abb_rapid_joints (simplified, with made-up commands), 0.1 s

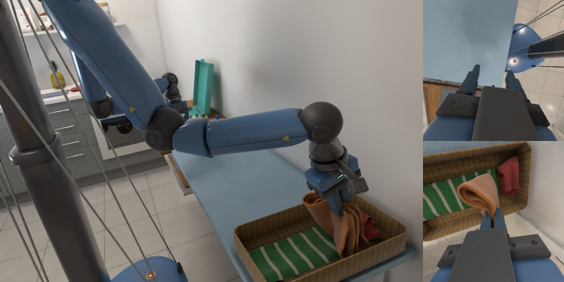R joints 37 23 77 11 -86 -127, 540 -513 135, 29 1 -96, 96 0 29, 10. L joints 21 -8 109 25 -109 -104, 366 229 111, 0 -42 -91, -100 0 0, 60. Torso joints 808. Base. Camera 144 -899 540, 27 88 -40, 93 -34 -11
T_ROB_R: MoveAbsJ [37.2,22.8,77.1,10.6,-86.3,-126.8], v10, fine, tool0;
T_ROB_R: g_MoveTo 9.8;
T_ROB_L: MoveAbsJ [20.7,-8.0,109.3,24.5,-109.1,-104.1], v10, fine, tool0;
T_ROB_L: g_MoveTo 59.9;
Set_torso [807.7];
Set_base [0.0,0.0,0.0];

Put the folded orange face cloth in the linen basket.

T_ROB_R: MoveAbsJ [39.8,16.8,79.0,14.0,-78.8,-130.3], v300, fine, tool0;
T_ROB_R: g_MoveTo 5.7;
T_ROB_L: MoveAbsJ [20.6,-8.0,109.4,24.5,-109.1,-104.1], v10, fine, tool0;
